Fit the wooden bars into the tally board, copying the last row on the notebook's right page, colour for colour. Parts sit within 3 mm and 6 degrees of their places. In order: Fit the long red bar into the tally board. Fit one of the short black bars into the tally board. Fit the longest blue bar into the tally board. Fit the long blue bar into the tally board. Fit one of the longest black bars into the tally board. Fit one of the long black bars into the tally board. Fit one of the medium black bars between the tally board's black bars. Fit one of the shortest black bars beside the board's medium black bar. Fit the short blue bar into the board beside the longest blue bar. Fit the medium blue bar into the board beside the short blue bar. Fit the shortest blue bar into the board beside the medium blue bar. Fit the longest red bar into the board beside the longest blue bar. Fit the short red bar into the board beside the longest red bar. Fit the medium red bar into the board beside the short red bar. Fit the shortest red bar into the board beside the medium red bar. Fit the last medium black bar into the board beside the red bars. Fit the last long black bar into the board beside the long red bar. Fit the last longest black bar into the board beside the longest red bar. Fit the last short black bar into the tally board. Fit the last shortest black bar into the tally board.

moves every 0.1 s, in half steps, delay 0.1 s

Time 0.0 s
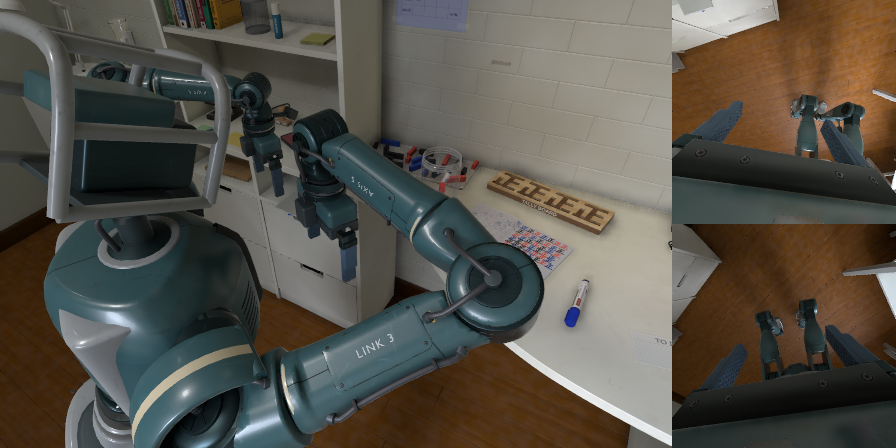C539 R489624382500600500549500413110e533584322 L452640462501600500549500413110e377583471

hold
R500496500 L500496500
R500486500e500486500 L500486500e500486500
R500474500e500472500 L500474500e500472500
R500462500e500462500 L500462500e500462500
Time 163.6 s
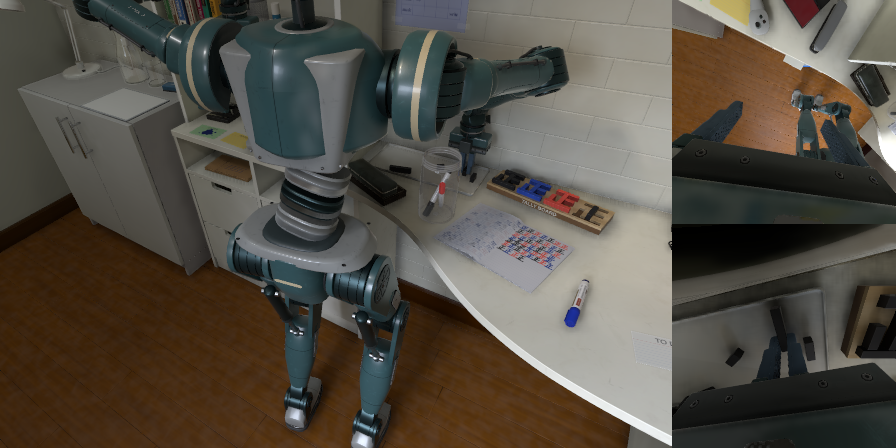C539 R585685535500600500585500447010e600587474 L431602545501600500593500463110e366545505

R500492500
R500482500
R500470500
R502464498500498500500
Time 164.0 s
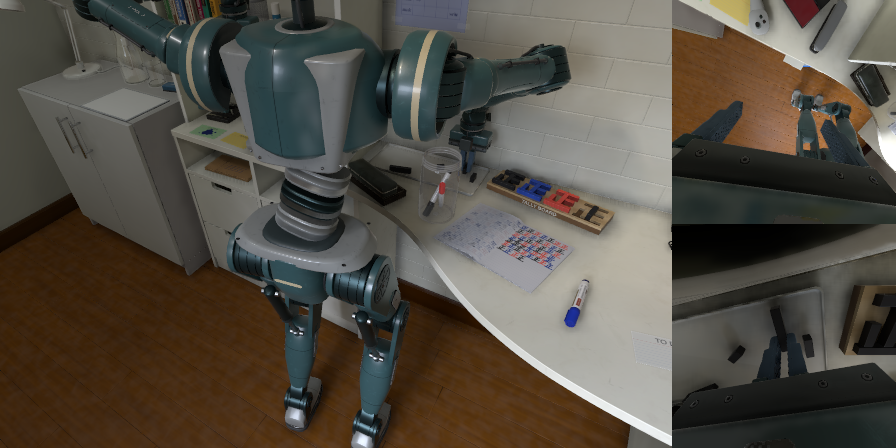C539 R585681535500600500585500447010e601585473 L431602545501600500593500463110e366545505

R512468491500494500500
R528478479500486500500
R553480461500474500500e527478457
R570476449500464500500
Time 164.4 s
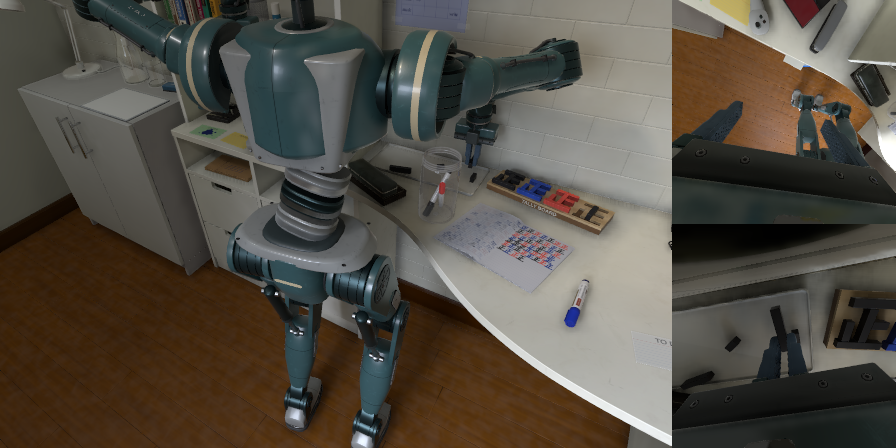C539 R591675530500600500590500456010e605581467 L431602545501600500593500463110e366545505

R579480443498460500500
R581490441498460500500
R582496438500460500500
R582498438500458498500
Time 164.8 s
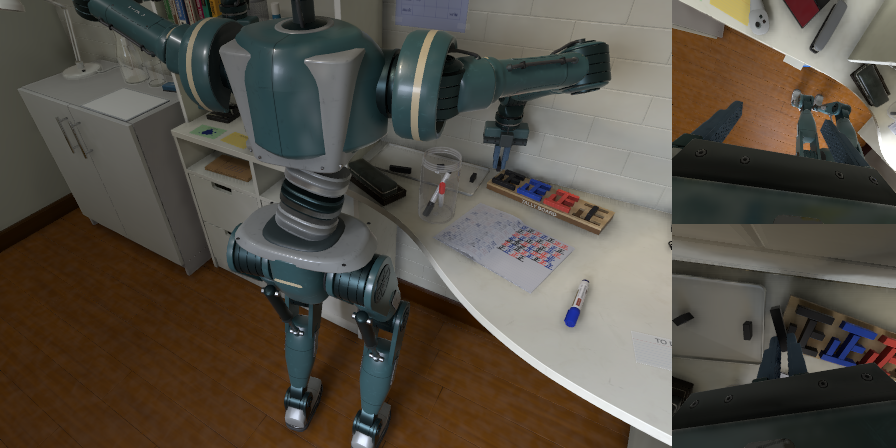C539 R608672517499600500599501485010e611579452 L431602545501600500593499463110e366545505

R582500438500458498500e514494445
R583500440498458500500
R583500440500458500500
R583502440500458498500
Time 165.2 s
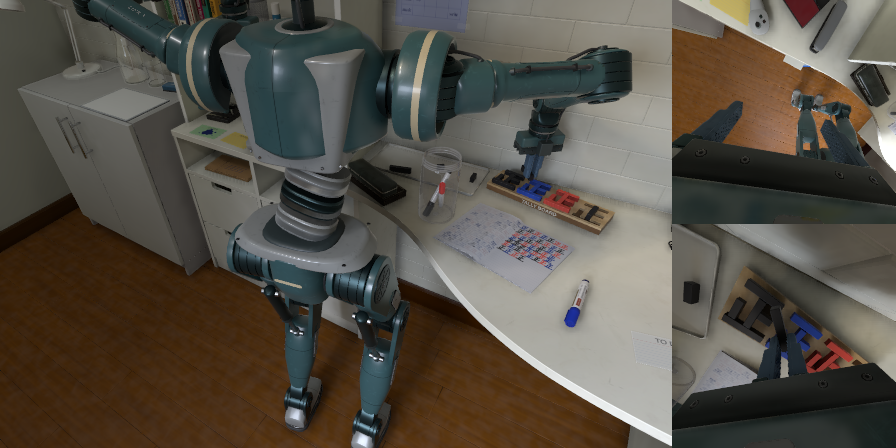C539 R626672504500600500599500516010e614579441 L431602545501600500593499463110e366545505

R582502438500458498500
R581502441500458500500
R582506438498458500500
R583508440498458498500e499502486
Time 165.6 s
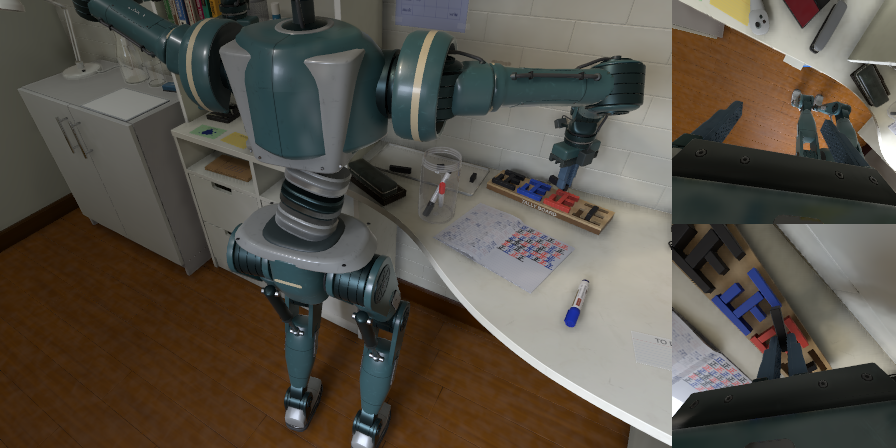C539 R644673491499600500589500545010e614581433 L431602545501600500593500463110e366545505

R579508441500458498500
R574506446500460500500
R556506458500470500500
R534504476500482500500
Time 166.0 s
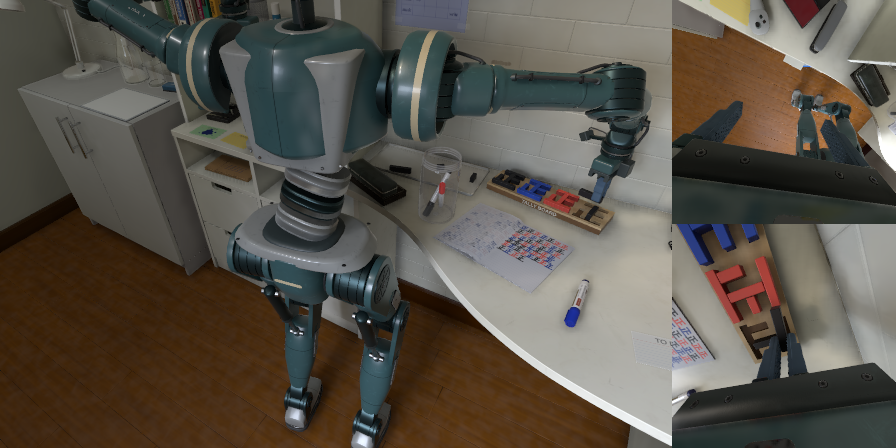C539 R659675479499600500574500567010e614583432 L431602545501600500593500463110e366545505

R514504491500492500500
R503506497
hold
R500500500502500500500
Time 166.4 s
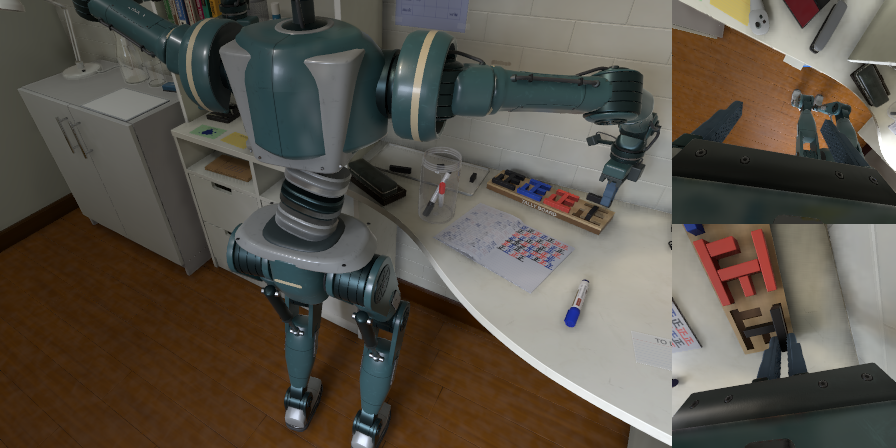C539 R661676478499600500571500570010e614584433 L431602545501600500593500463110e366545505

hold
hold
R500500502
hold
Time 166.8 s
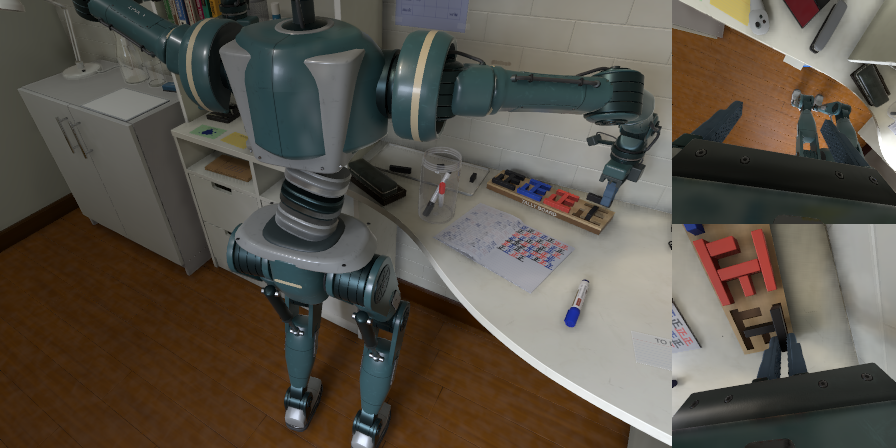C539 R661676478500600501571499570010e614584432 L431602545501600500593500463110e366545505

hold
hold
R500504500498500500500
R500506500498498498500
R500508500
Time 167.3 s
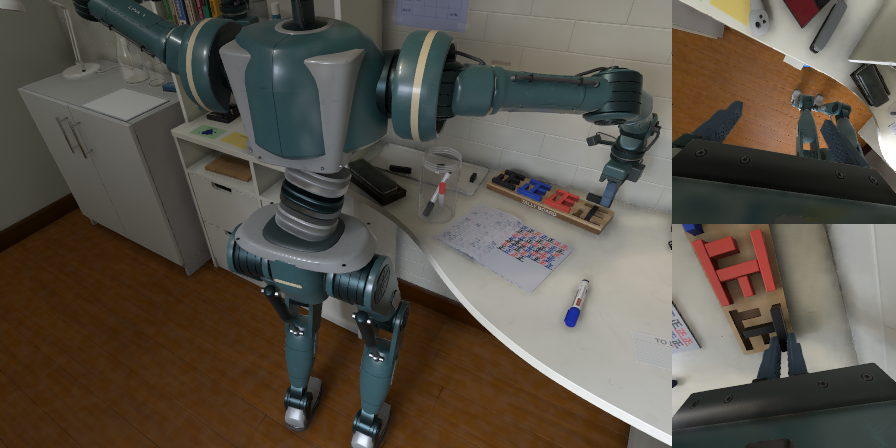C539 R661676478500600500571500571010e614584433 L431602545501600500593500463110e366545505

R500510500
R500514500
R500516502
R500516502
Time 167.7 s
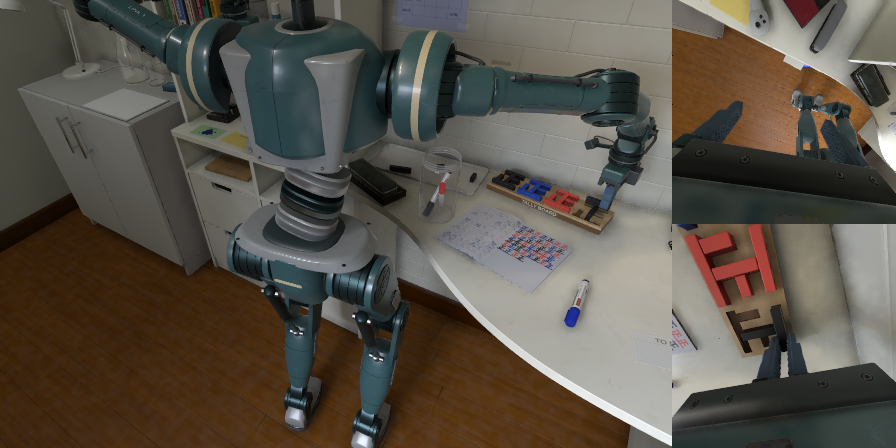C539 R661679479500600500571500571010e614586434 L431602545501600500593500463110e366545505

R500512500
R500514498
R500518498
hold
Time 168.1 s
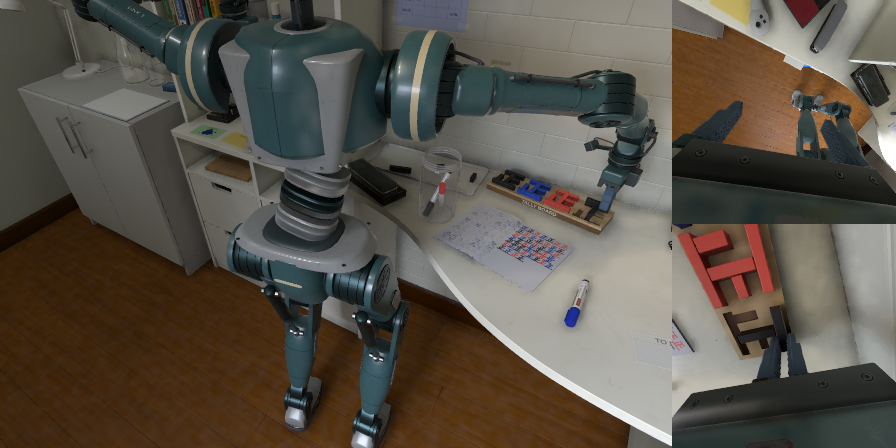C539 R661680478500600500571500571010e613587435 L430602545501600500593499463110e366545505

hold
hold
R500500500
R500492500
R500490500
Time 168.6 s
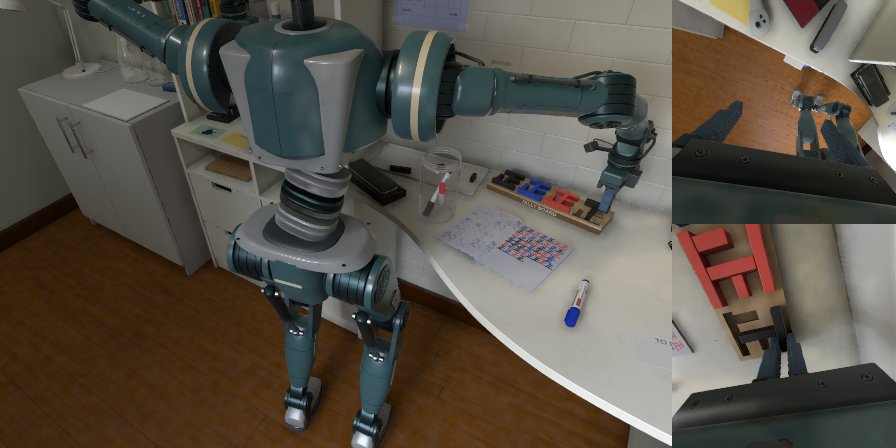C539 R661680478500600500571500571010e614586435 L431602545501600500593500463110e366546505

hold
hold
hold
hold
hold
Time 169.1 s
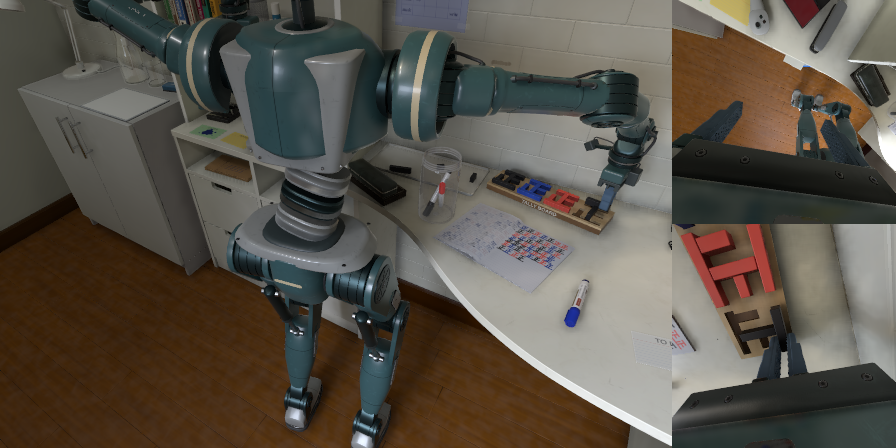C539 R661679478500600500571500571010e614586434 L431602545501600500593500463110e366545505

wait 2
R500502500500502500500
R500504500
R500506500
R500508500
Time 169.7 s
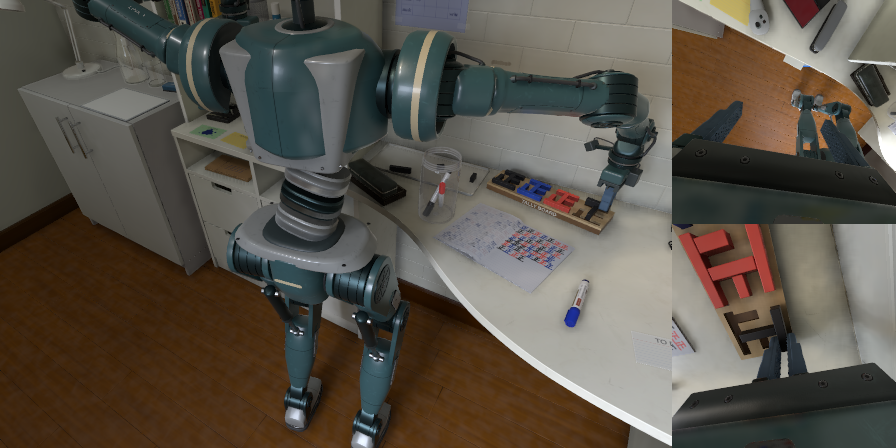C539 R661680478500600500571500570010e614586435 L431602545501600500593500463110e366545505

R500508500
R500508500
R500510500
R500510500
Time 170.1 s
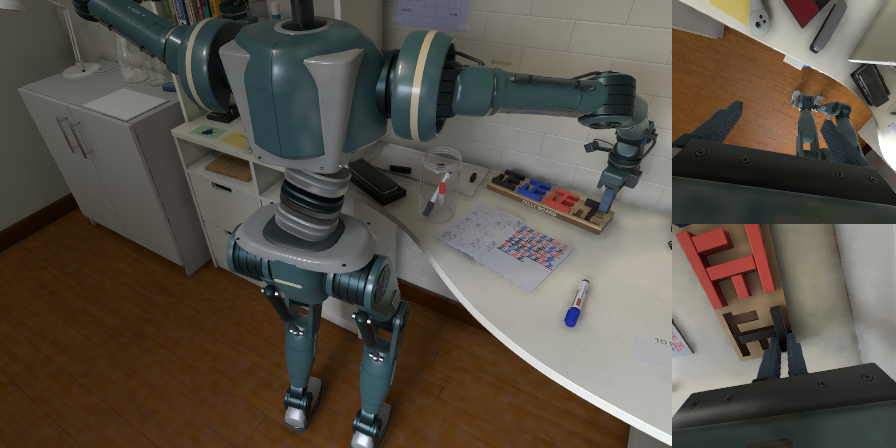C539 R661681478500600501571500570010e613587435 L430602545501600500593499463110e366545505

hold
R500502500
hold
R500502500500500500510
R500502500500500500504
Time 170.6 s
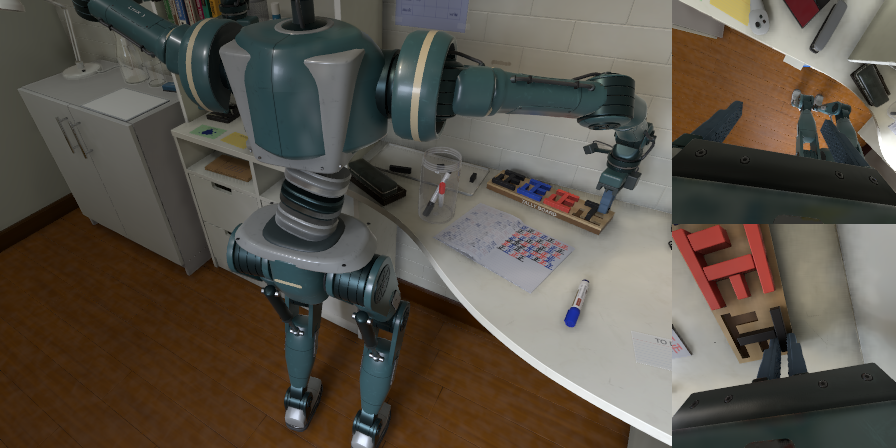C539 R661682478500600500571500570012e613587435 L431602545501600500593500463110e366545505

R500500500
R500492500
R500486500
R500478500
